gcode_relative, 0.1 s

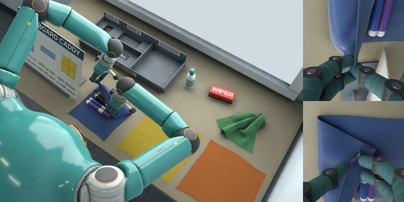R 417 56 41, -1 31 -95, -100 -1 1, 16, tips 0 -17 146, 12 15 147, -12 17 147. L 454 189 94, -20 34 -92, -98 0 21, 0, tips 0 4 145, 12 -5 148, -12 -1 146. Base. Camera -84 -482 1264, 43 30 -85, 61 -79 3

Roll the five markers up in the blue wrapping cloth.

T1 G91 G1 X0.0 Y0.0 Z0.0 A0.0 B0.0 C0.0 S6.3
T1 M100 (thumb) 0.0 1.8 0.0
T1 M100 (index) 0.0 -1.7 0.0
T1 M100 (middle) 0.0 -1.4 0.0
